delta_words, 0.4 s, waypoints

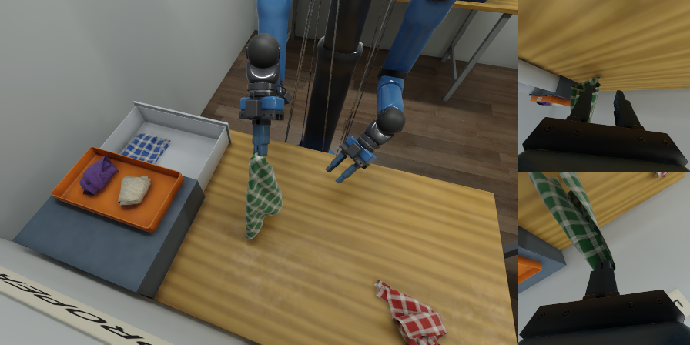R -15 487 372, -6 67 -74, 85 -35 -38, 2. L 221 708 439, -63 68 -38, 50 -1 -86, 40. Base. Camera 885, -3 84 54, 100 4 0

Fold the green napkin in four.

R right 7 up 26 away 18 tipnear 2 cw 1 tipright 1 open 1 L right 0 tipaway 0 close 1 B500500500
